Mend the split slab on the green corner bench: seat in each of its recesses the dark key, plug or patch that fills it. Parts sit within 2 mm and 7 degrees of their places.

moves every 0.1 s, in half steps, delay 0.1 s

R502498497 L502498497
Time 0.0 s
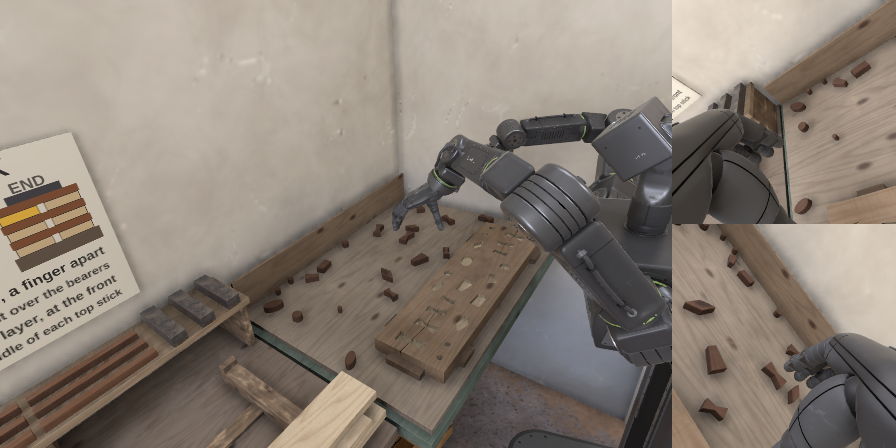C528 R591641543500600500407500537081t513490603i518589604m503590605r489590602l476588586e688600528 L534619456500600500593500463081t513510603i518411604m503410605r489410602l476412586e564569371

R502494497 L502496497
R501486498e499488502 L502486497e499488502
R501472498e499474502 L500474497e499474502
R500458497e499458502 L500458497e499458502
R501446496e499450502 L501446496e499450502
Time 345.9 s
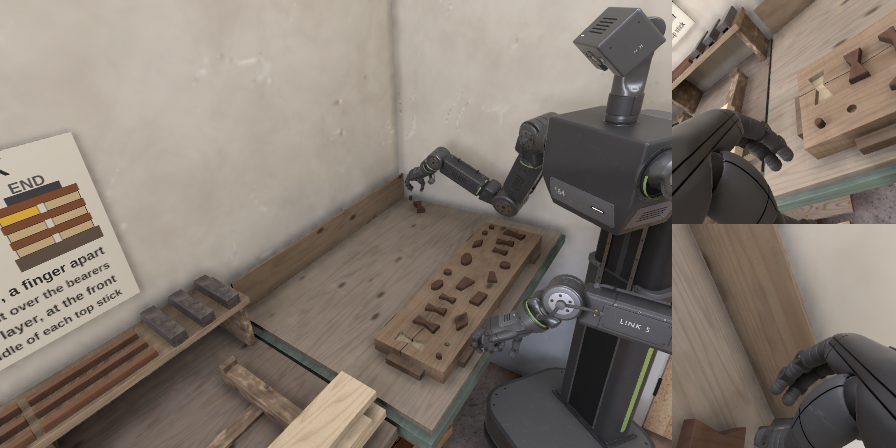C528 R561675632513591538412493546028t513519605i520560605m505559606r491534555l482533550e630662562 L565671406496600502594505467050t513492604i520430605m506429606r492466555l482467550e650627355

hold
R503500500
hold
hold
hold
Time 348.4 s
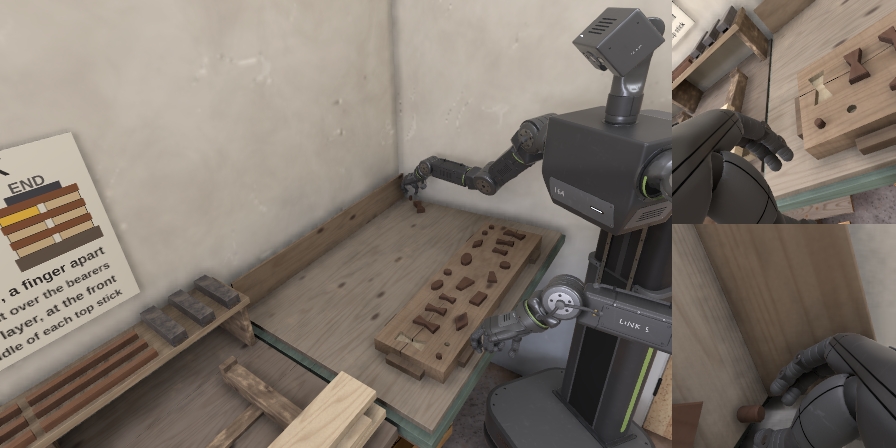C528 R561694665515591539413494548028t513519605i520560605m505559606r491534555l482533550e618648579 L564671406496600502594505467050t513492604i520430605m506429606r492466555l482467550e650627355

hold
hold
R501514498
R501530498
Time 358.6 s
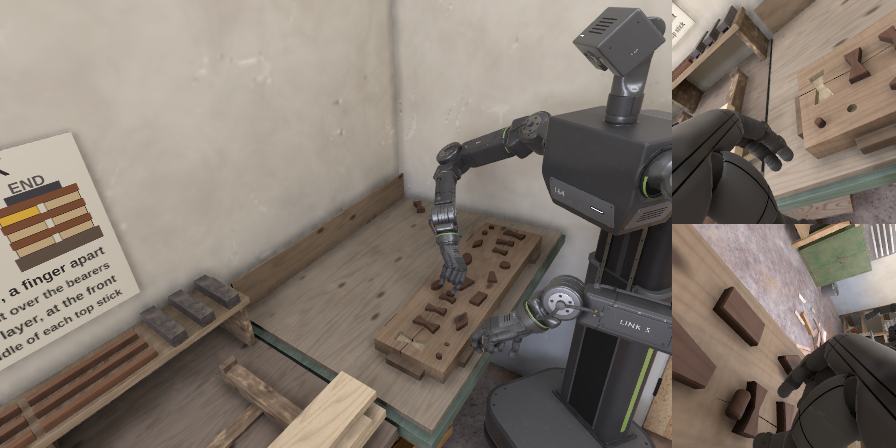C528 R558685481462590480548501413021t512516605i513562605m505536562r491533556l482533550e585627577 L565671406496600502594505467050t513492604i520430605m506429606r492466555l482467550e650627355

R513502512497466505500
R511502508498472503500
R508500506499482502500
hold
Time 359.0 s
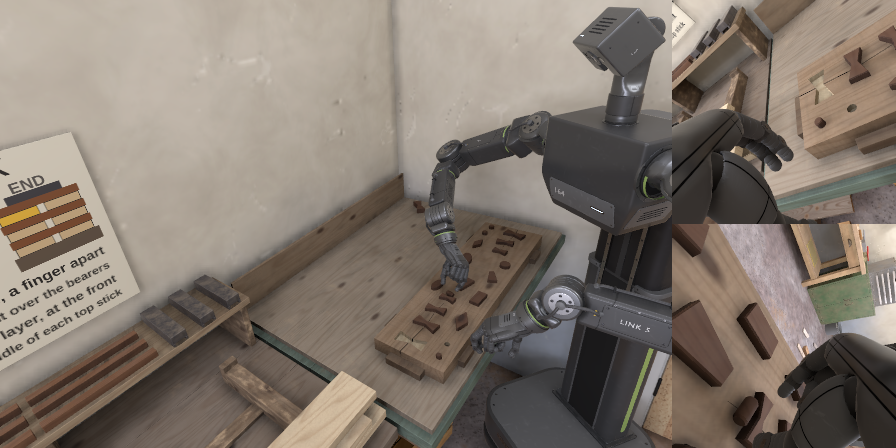C528 R560685483464588470565500424021t512516605i513562605m505536562r491533556l482533550e585625578 L565671406496600502594505467050t513492604i520430605m506429606r492466555l482467550e650627355

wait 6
R504500501
hold
hold
hold
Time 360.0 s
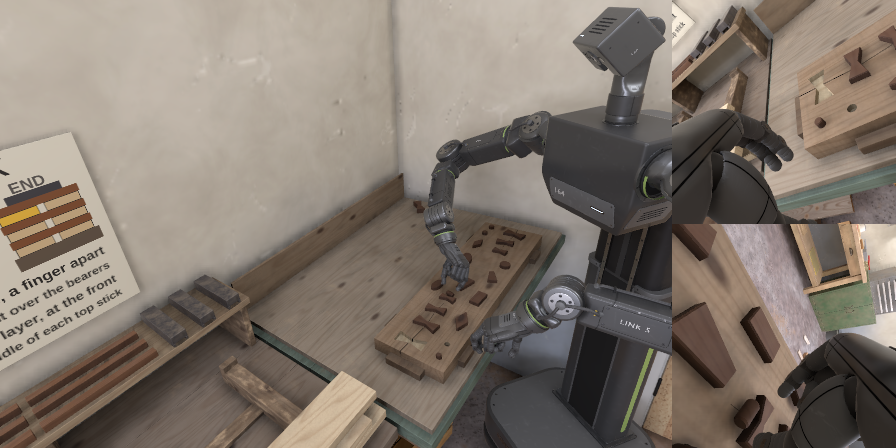C528 R560685483465588469566500425021t512516605i513562605m505536562r491533556l482533550e585625578 L565671406496600502594505467050t513492604i520430605m506429606r492466555l482467550e650627355

R500510500
R500520500497500500500
R500528500
R502528501
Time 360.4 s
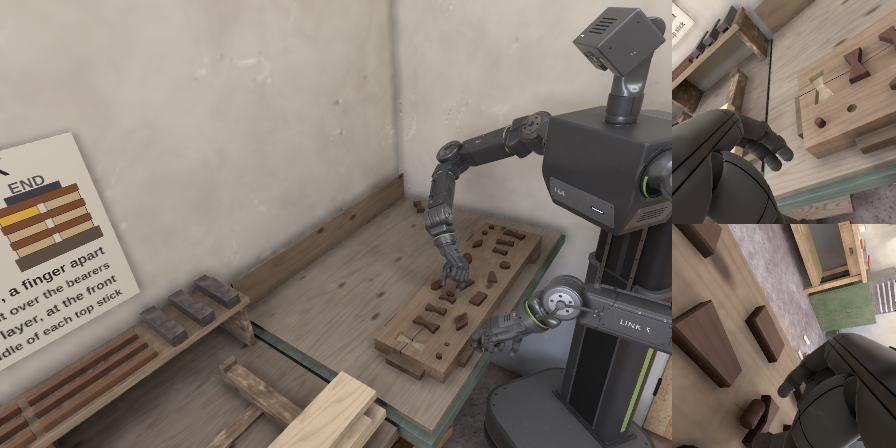C528 R560687483465588469566500425021t512516605i513562605m505536562r491533556l482533550e586626578 L565671406496600502594505467050t513492604i520430605m506429606r492466555l482467550e650627355

R502524501
R502518501
hold
hold
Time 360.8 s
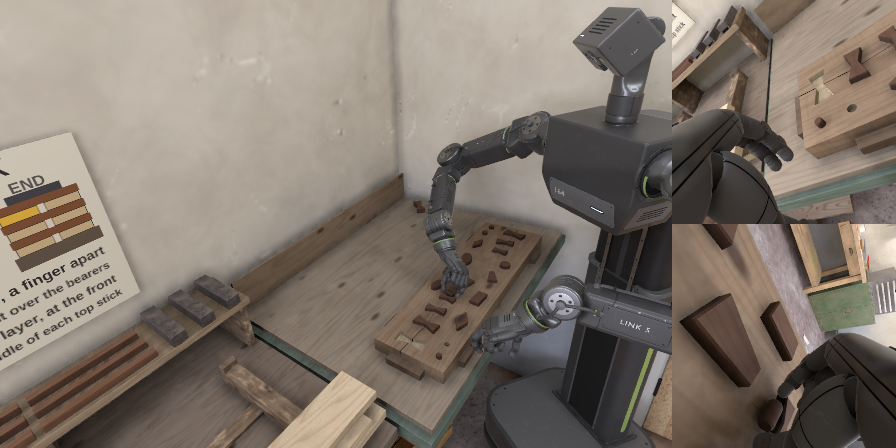C528 R560691483465588468566499425021t512516605i513562605m505536562r491533556l482533550e586628577 L565671406496600502594505467050t513492604i520430605m506429606r492466555l482467550e650627355

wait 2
R503500500t500507500i500495500
hold
Rt500507500i500495500
Rt500506500i500495500
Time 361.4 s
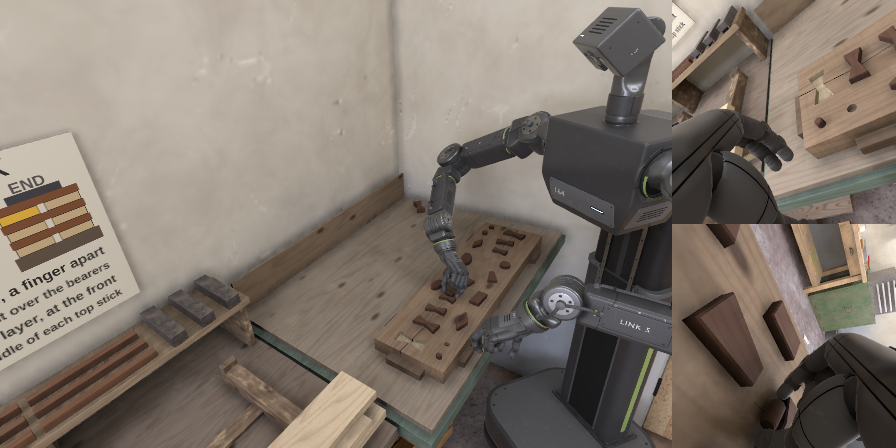C528 R560692483465588468566500425015t512520605i513559605m505536562r491533556l482533550e586628577 L565671406496600502594505467050t513492604i520430605m506429606r492466555l482467550e650627355

Rt500505500i500495500
Rt500505500i500495500
Rt500504499i500496499r500501499l501500499
R502500501t501509497i501492497m500500498r500501498l501500498
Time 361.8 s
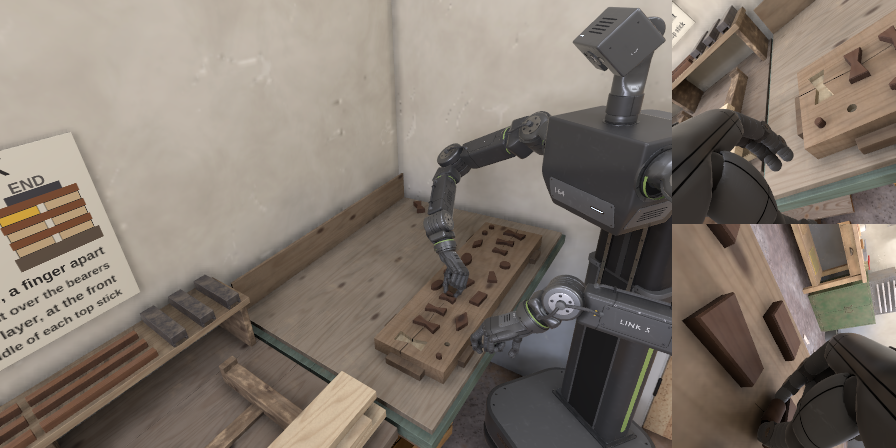C528 R560692483465588468566500425009t512524605i513556606m505536562r491533556l482533550e586628577 L565671406496600502594505467050t513492604i520430605m506429606r492466555l482467550e650627355

Rt501513495i502488496m500500497r500500497
Rl501500498
R502494501t501513496i502488497m500500497r500500498l500500498
R502486501m500500497r500500498
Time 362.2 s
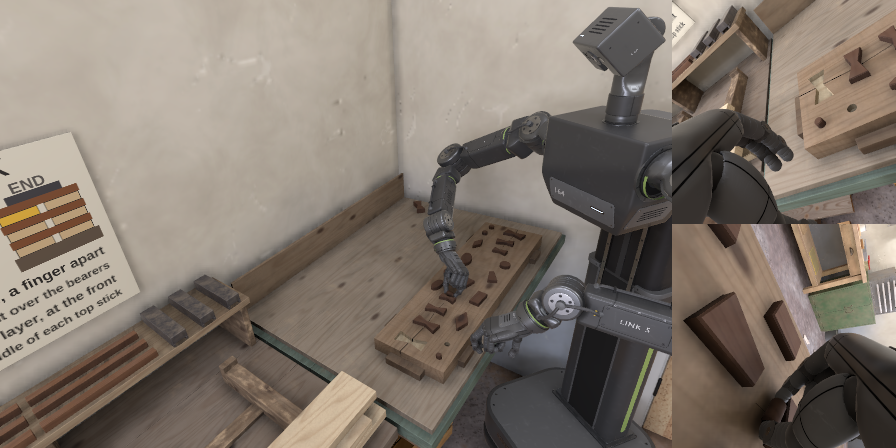C528 R560692483465588468566500425008t512526604i513555605m505536560r492534553l482533548e586628577 L565671406496600502594505467050t513492604i520430605m506429606r492466555l482467550e650627355

R498478499r500500498l500500498
R493472500
R477474498m500500497r500500498l501501498
R458480497e480492486
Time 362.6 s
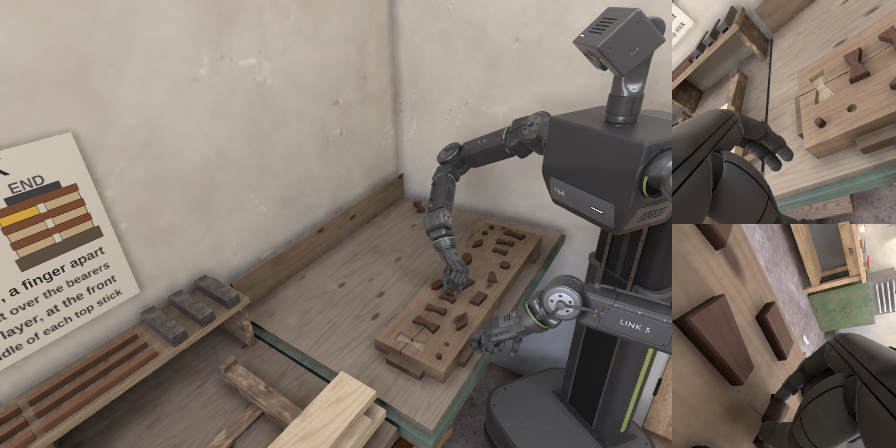C528 R560689483465588468566500425008t512526604i513555605m505537557r492533551l482533546e586627577 L565671406496600502594505467050t513492604i520430605m506429606r492466555l482467550e650627355

R437490495
R423498494m500501498r500501498l500500498
R426510494
R439520496
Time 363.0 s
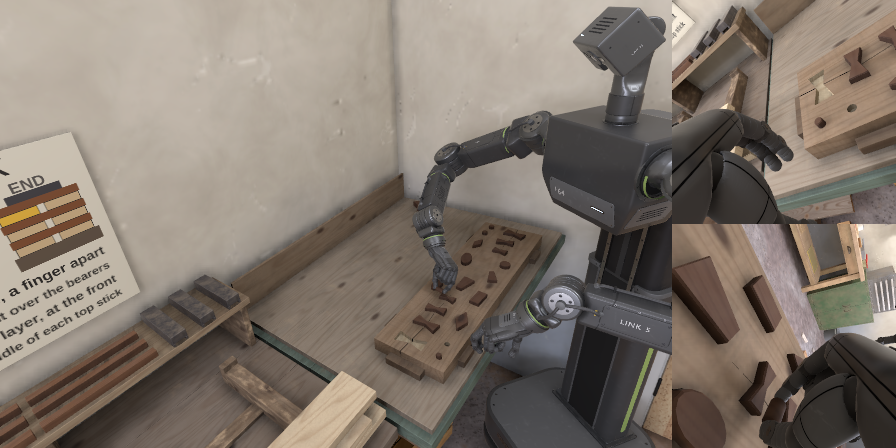C528 R552687482465588468566499425008t512526604i513555605m505537554r492534550l483534545e582627574 L565671406496600502594505467050t513492604i520430605m506429606r492466555l482467550e650627355

R461524497
R481522499t502512497r500501499l500501499
R494516501
hold
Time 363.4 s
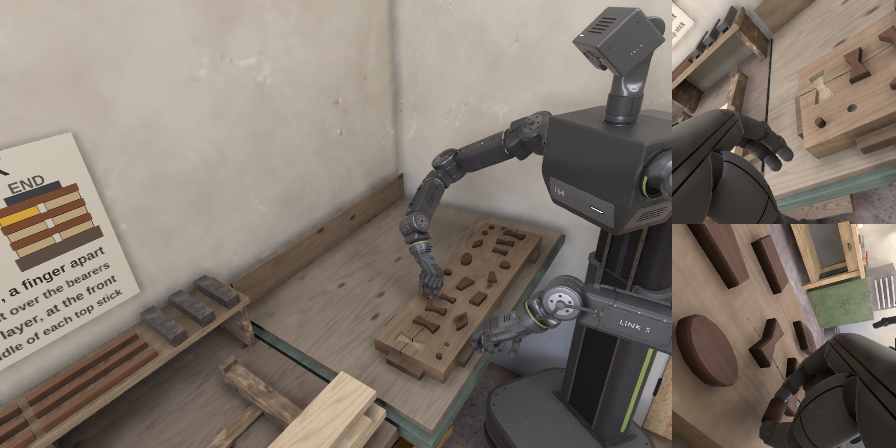C528 R542690481465588468566499425008t512526604i513555605m505538553r492534548l482534543e580630569 L565671406496600502594505467050t513492604i520430605m506429606r492466555l482467550e651627355

R502504501
hold
hold
hold
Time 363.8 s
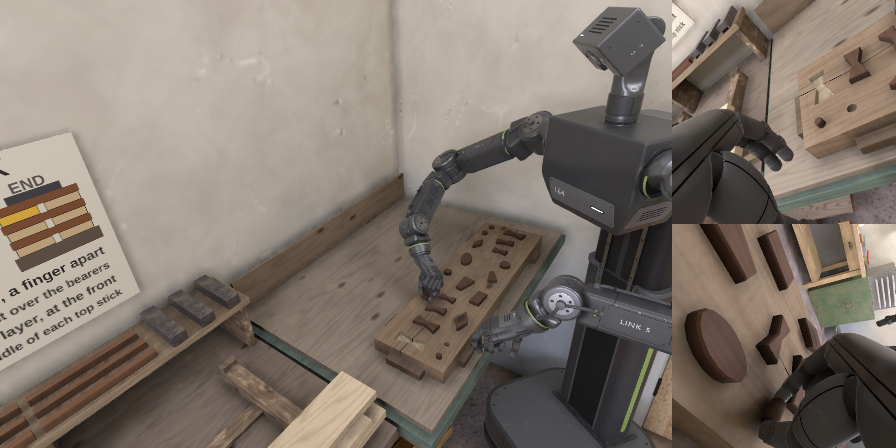C528 R542692481465588468566499425008t513526605i513555605m505538553r492535547l482535543e580630569 L565671406496600502594505467050t513492604i520430605m506429606r492466555l482467550e651627355

Rt501509497i501490497r500501499
Rt500503499i500497499r500501500
Rt500499500i500501500r500499500
Rt500499500i500502500r500499500
Rt500498500i500502500
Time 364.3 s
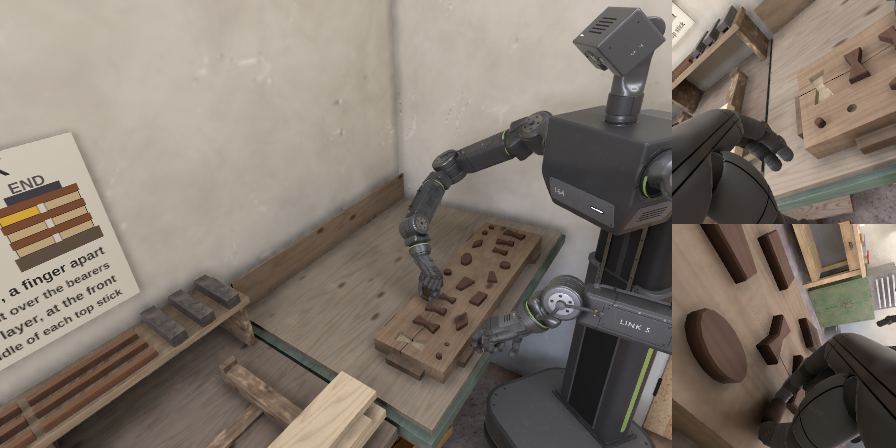C528 R542692481465588468566500425010t512525605i512556605m505538553r492536547l482535543e580630569 L565671406496600502594505467050t513492604i520430605m506429606r492466555l482467550e651627355

Rt500498500i500502500
Rt500493500i500505500m500500501r500500501l500500501
Rt500493500i500505500m500499505r500498502l500499503
Ri500503500m500500505r500499505l500498505
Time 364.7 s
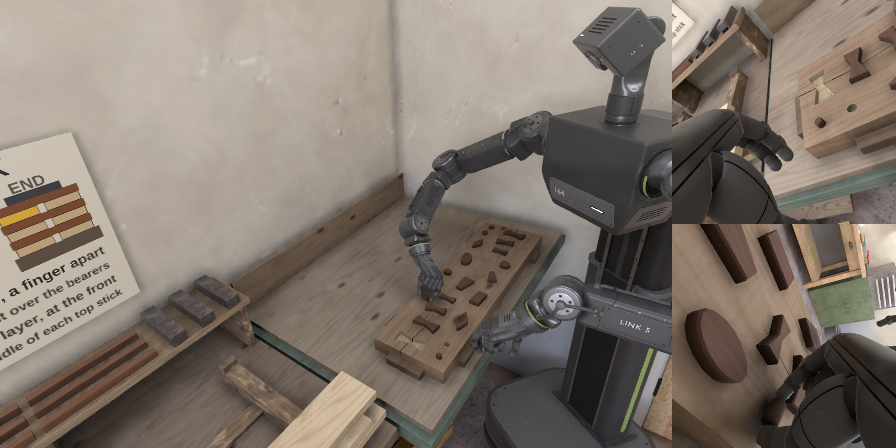C528 R542692481465588468566500425016t512520605i513560605m505538553r492535548l482535543e580630569 L565671406496600502594505467050t513492604i520430605m506429606r492466555l482467550e651627355

Ri500501500m500500505l500499504
Rm500500505r500500503
R502496501r500500502l500500501
R502492501l500500501
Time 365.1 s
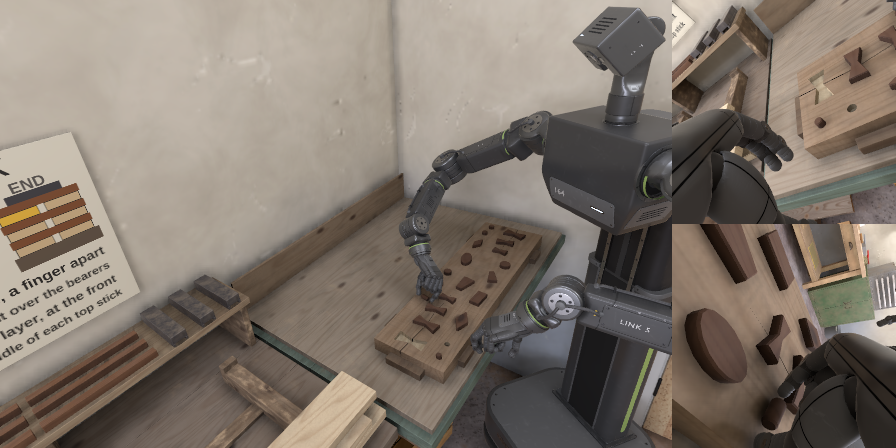C528 R542692481465588468566500425021t512516605i513562605m505537560r492534552l482533547e580630569 L565671406496600502594505467050t513492604i520430605m506429606r492466555l482467550e651627355

R502476501r500500503l501499503
R502462501m500500501
R502464501
hold
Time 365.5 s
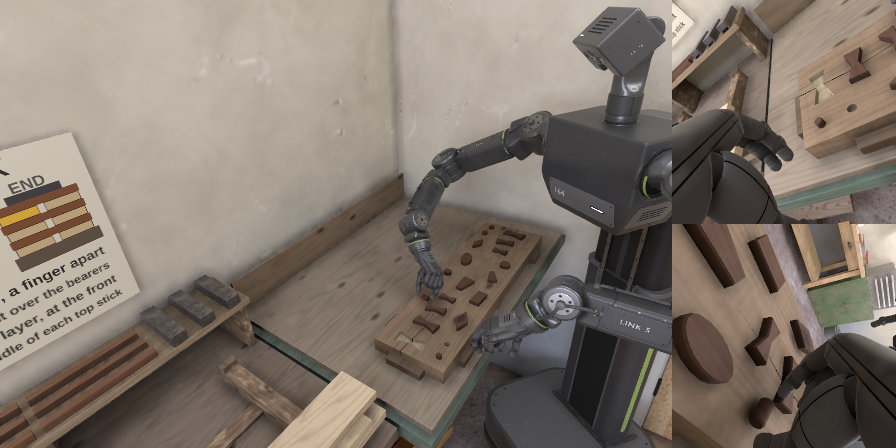C528 R542688482465588468566500425021t512516605i513562605m505537562r492533555l482532550e580629570 L565671406496600502594505467050t513492604i520430605m506429606r492466555l482467550e651627355

hold
hold
hold
R501498498505508493500t500502500i500499500
R501498498510518490500t501507499i501494499m500500499r500500499l500501499
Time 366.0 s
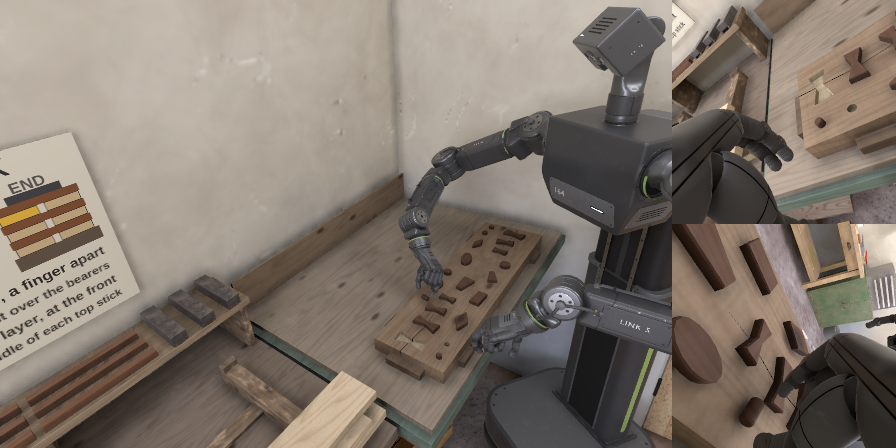C528 R542686482465588468566500425021t512516605i513562605m505537562r492533555l482532550e580628571 L565671406496600502594505467050t513492604i520430605m506429606r492466555l482467550e651627355

R501498496512526487500t500502500i500498500m500500501r499500500l500501500
R501498496512528484500t500503500i500497500m499500500
R501498498512528484500t500506499i500494499m500500499r500501499l500500499
R500498500510528483500t500501500i500499500m500501500r500501500l500499500
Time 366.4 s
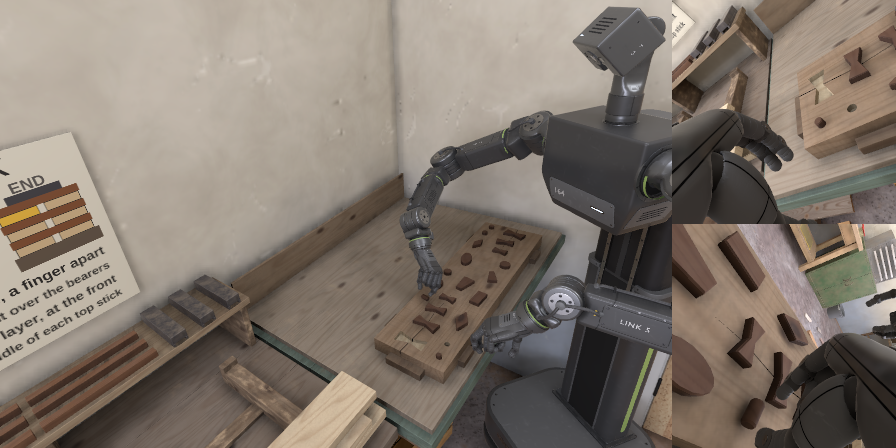C528 R542686481469593479555500416015t513520604i513559605m505536562r491533555l482533550e579627570 L565671406496600502594505467050t513492604i520430605m506429606r492466555l482467550e651627355

R500498500510528483500t500499500m500500501
R498498499508528481500m500500501r500500501l500500501
R498498499508528481500e489492492
R500498497507528483500
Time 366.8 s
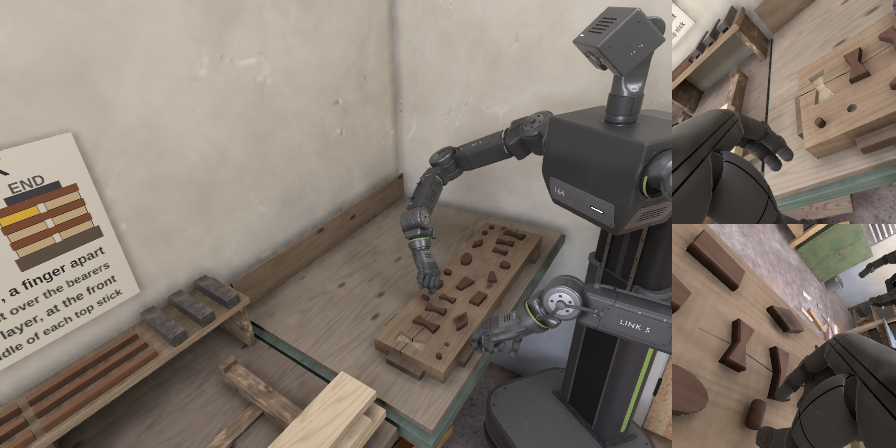C528 R541686481476596489540499408014t512521604i513558605m505537562r492534555l482533550e577627568 L565671406496600502594505467050t513492604i520430605m506429606r492466555l482467550e651627355

R498498499507528483500t500499500
R500500500506528482500
R500500500504528481500
R500500500504528481500
